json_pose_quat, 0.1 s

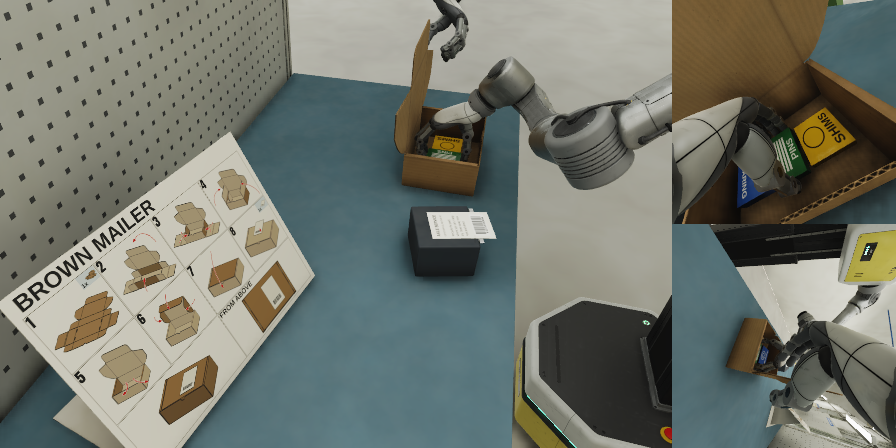R 676 -211 1038, 37 69 -63, -88 47 0, 48, tips 13 19 134, 25 83 135, 7 83 135, -11 84 132. L 609 -1 874, 0 0 -100, -100 0 0, 79, tips 11 -2 134, 25 -98 136, 7 -98 135, -11 -97 131. Base. Camera 556 1108 1540, 22 -74 -63, -96 -28 0
{"right": {"position": [0.676, -0.211, 1.038], "rotation": [0.371, -0.465, 0.772, 0.223], "gripper": 0.048, "thumb": [0.013, 0.019, 0.134], "index": [0.025, 0.083, 0.135], "middle": [0.007, 0.083, 0.135], "ring": [-0.011, 0.084, 0.132]}, "left": {"position": [0.609, -0.001, 0.874], "rotation": [0.002, -0.707, 0.707, 0.000], "gripper": 0.079, "thumb": [0.011, -0.002, 0.134], "index": [0.025, -0.098, 0.136], "middle": [0.007, -0.098, 0.135], "ring": [-0.011, -0.097, 0.131]}, "base": [0.000, 0.000, 0.000]}

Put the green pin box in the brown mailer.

{"right": {"position": [0.677, -0.211, 1.037], "rotation": [0.370, -0.465, 0.773, 0.222], "index": [0.025, 0.083, 0.136]}, "left": {"position": [0.609, -0.001, 0.873], "gripper": 0.088, "thumb": [0.010, 0.003, 0.134], "index": [0.025, -0.104, 0.135], "middle": [0.007, -0.104, 0.135], "ring": [-0.011, -0.104, 0.131]}}
